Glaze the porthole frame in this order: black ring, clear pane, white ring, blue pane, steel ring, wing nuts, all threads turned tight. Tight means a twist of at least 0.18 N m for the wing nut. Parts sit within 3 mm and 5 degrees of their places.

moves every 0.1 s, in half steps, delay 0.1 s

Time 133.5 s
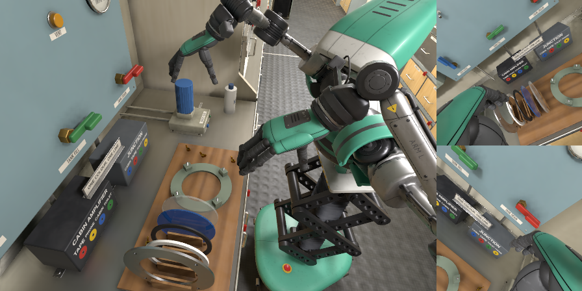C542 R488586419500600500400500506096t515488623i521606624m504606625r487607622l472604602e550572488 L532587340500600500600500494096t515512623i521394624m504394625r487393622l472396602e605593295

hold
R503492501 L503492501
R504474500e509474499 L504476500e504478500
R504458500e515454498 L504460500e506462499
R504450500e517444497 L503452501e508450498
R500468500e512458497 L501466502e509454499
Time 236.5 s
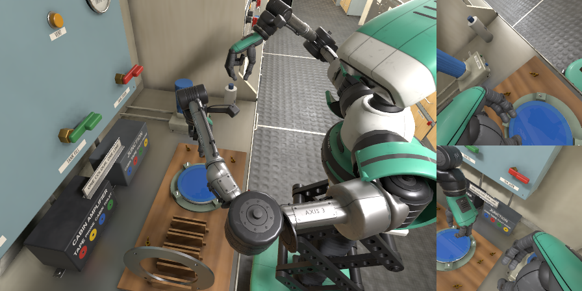C542 R523597447501597475400500496020t515529625i524564625m506564626r490541566l478539559e605591510 L495633396496597476483476404026t515474624i524433625m506432625r490460566l478461559e522600311

L476424375529500494500e548500401
L477440374522500494500e546500418
L476464372514500496500e549500426
L477482374508500498500e544502441
L476494375e543498448
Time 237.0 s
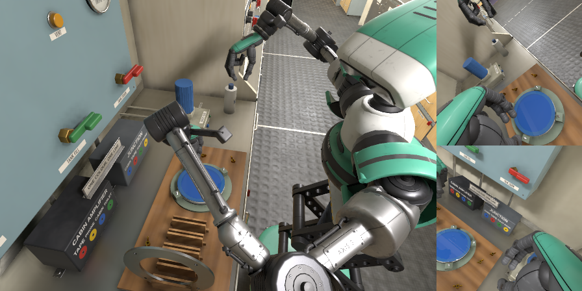C542 R524597447501597475400500496020t515529625i524564625m506564626r490541566l478539559e605591510 L489616366499600499483499401026t515474624i524433625m506432625r490460566l478461559e533600287

L477500376
L478504378
L478502378
L479502380
L479502384
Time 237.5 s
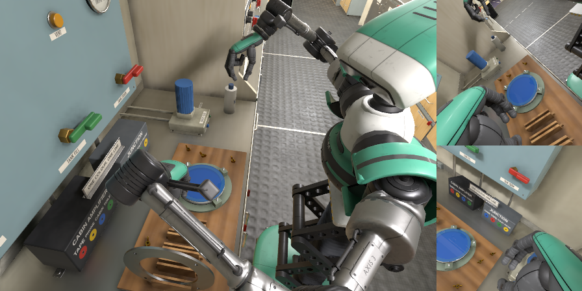C542 R523597447501597475400500496020t515529625i524564625m506564626r490541566l478539559e605591510 L484616338500600500483500401026t515474624i524433625m506432625r490460566l478461559e543600276

L483502403
L487500428
L493500462
L496500486
hold
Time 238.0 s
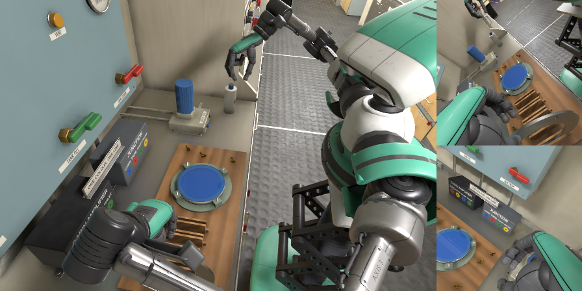C542 R523597447501597475400500496020t515529625i524564625m506564626r490541566l478539559e605591510 L479616313500600500483500401026t515474624i524433625m506432625r490460566l478461559e546599273

L501500502
hold
hold
L499516503501500497500
L499532503500500496500
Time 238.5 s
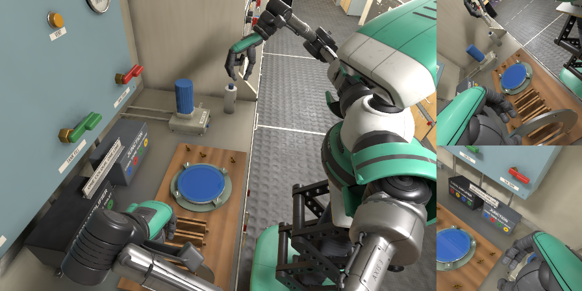C542 R523597447501597475400500496020t515529625i524564625m506564626r490541566l478539559e605591510 L479616313500600500483500401026t515474624i524433625m506432625r490460566l478461559e546599273

L499538503
L500530500e508500493
L502526499
L502524499
L503516501
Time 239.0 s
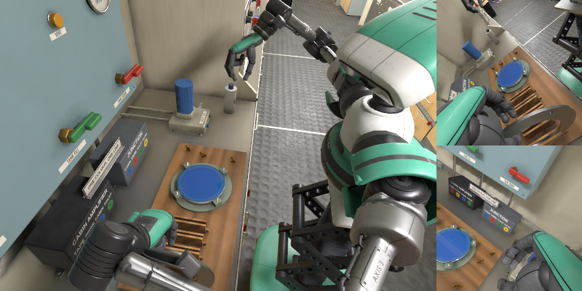C542 R523597447501597475400500496020t515529625i524564625m506564626r490541566l478539559e605591510 L479624313502600499483500401026t515474624i524433625m506432625r490460566l478461559e547600272

L500506500
hold
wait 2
Lt500494500i500505500m500505500
hold
Lt500495500i500506500m500505500
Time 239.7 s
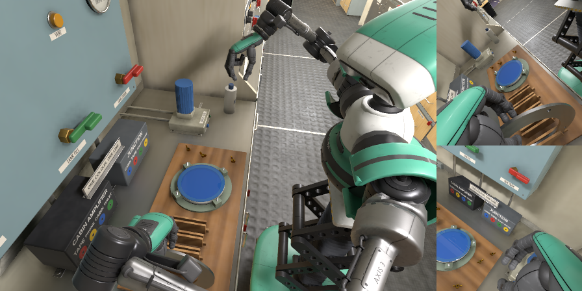C542 R523597447501597475400500496020t515529625i524564625m506564626r490541566l478539559e605591510 L479626313502600500483500401024t515472625i524434626m506433625r490460566l478461559e547601272

Lt500495500i500506500m500505500
Lt500495500i500506500m500505500
Lt500495500i500506500m500505500
Lt500495500i500506500m500505500
Lt500495500i500506500m500505500
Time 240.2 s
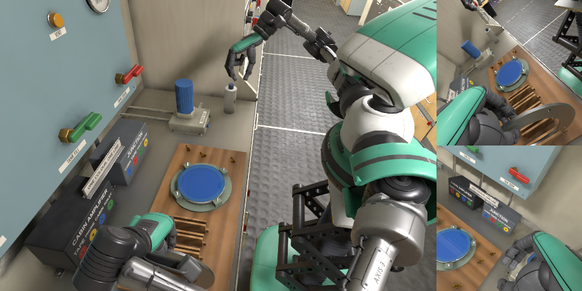C542 R523597447501597475400500496020t515529625i524564625m506564626r490541566l478539559e605591510 L479626313502600500483500401006t515464625i524443626m506442626r490460566l478461559e547601272

Lt500500499i499501500m500506500
Lt501491497i498506498m500504498
Lt503474489i496513494m499510494r500500497l501500498
Lt505460478i495520490m499516489
Lt506458475i495522489m499518488r500500497l501500497
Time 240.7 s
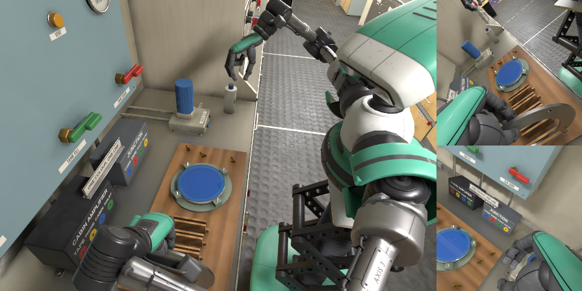C542 R523597447501597475400500496020t515529625i524564625m506564626r490541566l478539559e605591510 L479626313502600500483500401000t515462624i523447626m506447625r490460565l479461559e547601272

Lt506458475m499519488r500500497
L500486500i494522488r500500497l501500498
L503466501t506459475r500500497l500500498
L503442501502500503500r500500497l500500498
L505426501
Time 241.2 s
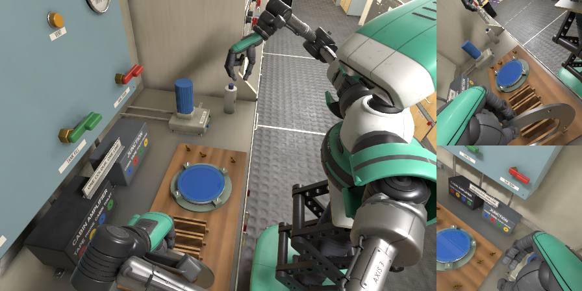C542 R523597447501597475400500496020t515529625i524564625m506564626r490541566l478539559e605591510 L479625313503600500483500401000t515460624i524447626m507447625r490460561l479461555e547601272

L507416515499500503500r500499497l500499498
L508418537
L513438564
L517468583i494522489r500499499l500499499
L518490592e488496512
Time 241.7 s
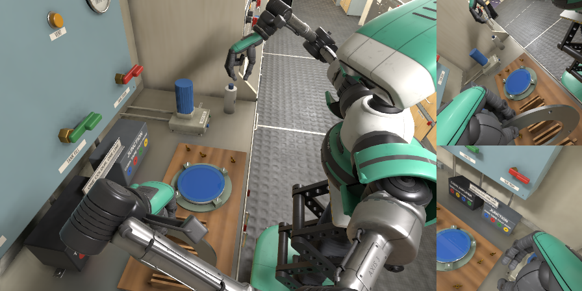C542 R523597447501597475400500496020t515529625i524564625m506564626r490541566l478539559e605591510 L480608317501600500483500401000t515460624i524447626m507447625r490459557l479460552e543597276

L519496596
L519494596r499499499l500499499
L519494596
L517494595
L519496596
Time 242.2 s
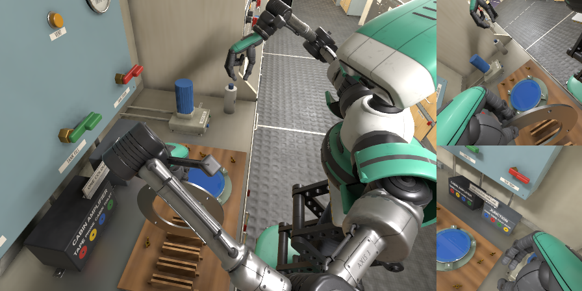C542 R523597447501597475400500496020t515529625i524564625m506564626r490541566l478539559e605591510 L484607341501600500483500401000t516460624i524447626m507447625r490458556l478458551e538597281

L518500592
L518510585e481498526
L515524568
L511540549
L505550527
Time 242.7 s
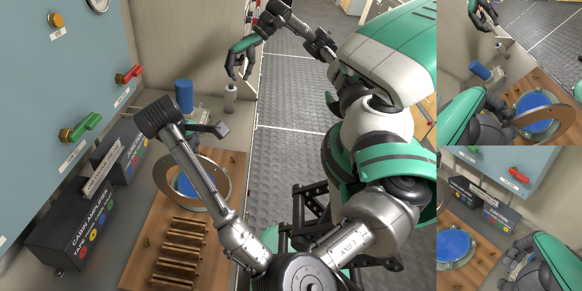C542 R523597447501597475400500496020t515529625i524564625m506564626r490541566l478539559e605591510 L489610365501600500483500401000t516460624i524447626m507447625r490458556l478458551e532597288

L504552511
L503538501
L502516499
hold
hold
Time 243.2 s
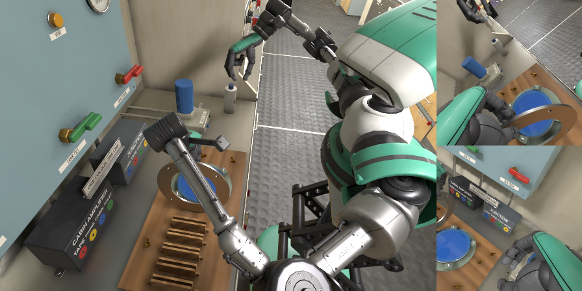C542 R523597447501597475400500496020t515529625i524564625m506564626r490541566l478539559e605591510 L490621369501600500483500401000t516460624i524447626m507447625r490458556l478458551e533602287

hold
hold
hold
L503492501
hold
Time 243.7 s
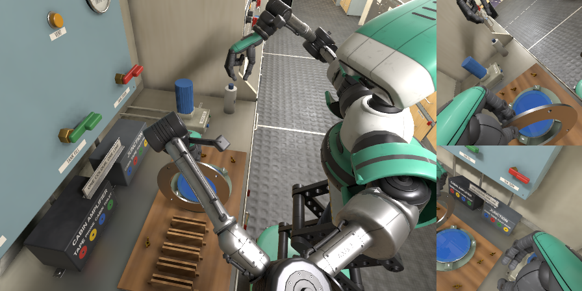C542 R523597447501597475400500496020t515529625i524564625m506564626r490541566l478539559e605591510 L490621369501600500483500401000t516460624i524447626m507447625r490458556l478458551e533602287

hold
hold
L504502507498500501500
L506510513497498502500
L505514516496498500500
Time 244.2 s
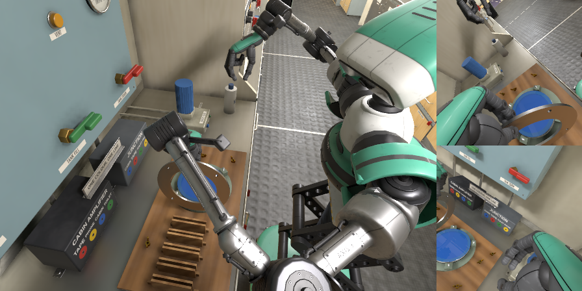C542 R523597447501597475400500496020t515529625i524564625m506564626r490541566l478539559e605591510 L490621369501600500483500401000t516460624i524447626m507447625r490458556l478458551e533602287

L503510517494498501500
L505506523489500502500t505460476m498520487r500499500
L507502531483500503500
L509502541477500505500
L509506550471500506500
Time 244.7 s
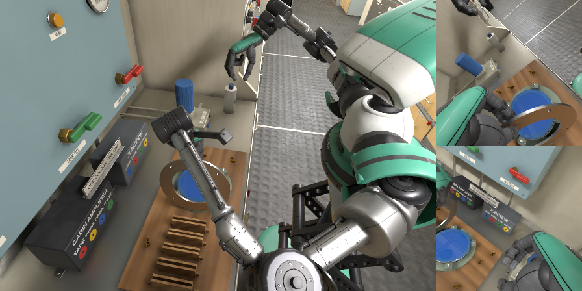C542 R523597447501597475400500496020t515529625i524564625m506564626r490541566l478539559e605591510 L491624374500600492484492402000t515460624i524447626m506447625r490457556l478458551e530602292

L511512557468500505500
L512516558466500506500e470472574
L511520557465500507500
L513524556465500507500
L513528556465500507500
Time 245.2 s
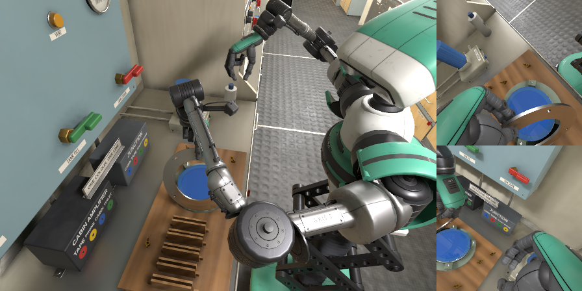C542 R523597447501597475400500496020t515529625i524564625m506564626r490541566l478539559e605591510 L493627386495595468485468406000t515460624i524447626m506447625r490457556l478458551e522596309

L510530552466502506500
L507532547468502505500
L509530541469500507500
L507528535473500505500
L506528529475500506500
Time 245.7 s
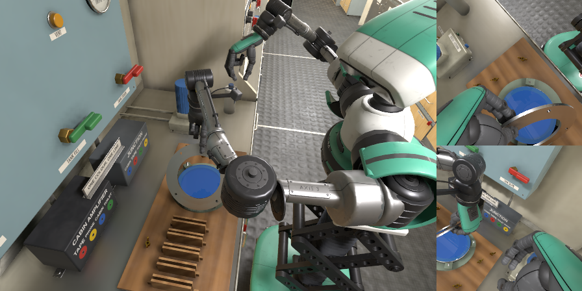C542 R523597447501597475400500496020t515529625i524564625m506564626r490541566l478539559e605591510 L495634398491581442486441420000t515460624i524447626m506447625r490457556l478458551e519593332

L506526525477500505500
L506524522475502506500
L506524522474502504500
L506526522475500506500
L506528522483500503500
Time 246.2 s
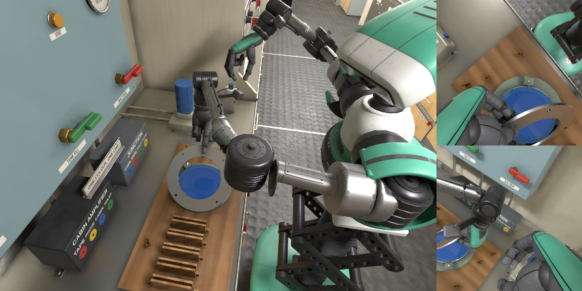C542 R523597447501597475400500496020t515529625i524564625m506564626r490541566l478539559e605591510 L496641404487565425489424436000t515460624i524447626m506447625r490457556l478458551e521594348

L505528520
L503528517
L504530514
L504532514e506508513
L503530512t505461477i494523488
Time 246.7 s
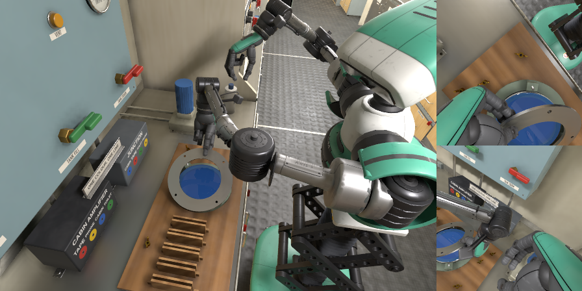C542 R523597447501597475400500496020t515529625i524564625m506564626r490541566l478539559e605591510 L497648409487557419490418443000t515460624i524446626m506446625r490457556l478458551e524598356

L502528511
L502528508
L503526505
L502522503500500500500t504462478m499521486
L502518503
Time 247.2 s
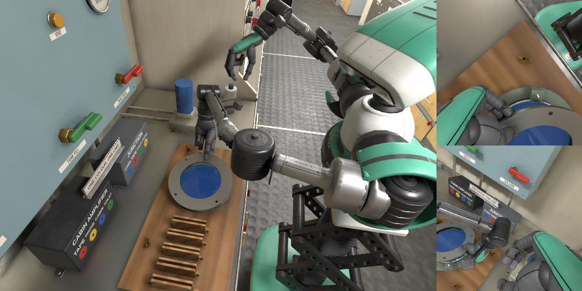C542 R523597447501597475400500496020t515529625i524564625m506564626r490541566l478539559e605591510 L498657411486557419491418444000t515459624i525446626m506446626r490457556l478458551e525601359

L499514503
hold
L500502500
hold
hold
L500500504503502498500
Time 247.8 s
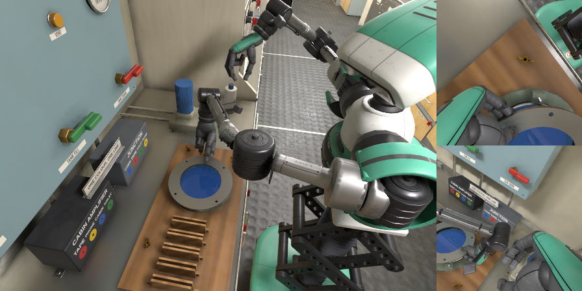C542 R523597447501597475400500496020t515529625i524564625m506564626r490541566l478539559e605591510 L498660412486555418491417445000t515459624i525445626m506446626r490457556l478458551e526602361

L500500507503504498500
L500500512
L501500513
L502500515506500499500
L501500513
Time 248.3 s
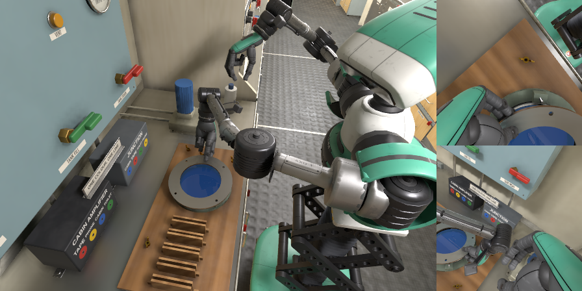C542 R523597447501597475400500496020t515529625i524564625m506564626r490541566l478539559e605591510 L497660413485555418491416446000t515459624i525445626m506446626r490457556l478458551e527602363

L500498512505498497500
L501500509503498498500
L502500508
L502500508
hold
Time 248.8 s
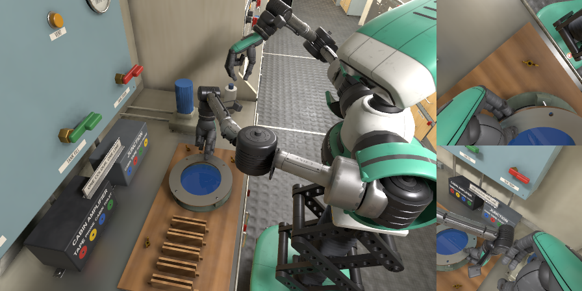C542 R523597447501597475400500496020t515529625i524564625m506564626r490541566l478539559e605591510 L498660415486555418491417446000t515459624i525445626m506446626r490457556l478458551e528602365

L501498506t505463479i493525487m498522485
hold
hold
hold
L500498500t502480492i497513495m499512493
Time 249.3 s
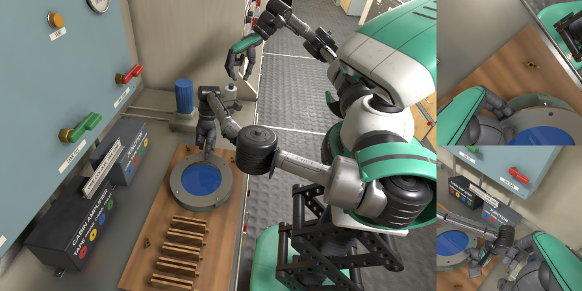C542 R523597447501597475400500496020t515529625i524564625m506564626r490541566l478539559e605591510 L498660416486556418491417445000t515459624i524446626m507445626r490457556l478458551e528602365

L500496500t499500500i500501500m500501500
L499496498503500498500t500501500i500499500m499499500
L499494498t500501500i499499500m499499500
L499496498506500499500t500502500i499500499m500499499
L501496502t500503500i499500499m500499499
L502502503506500499500t500509500i500493499m500493498r500501504l500502503
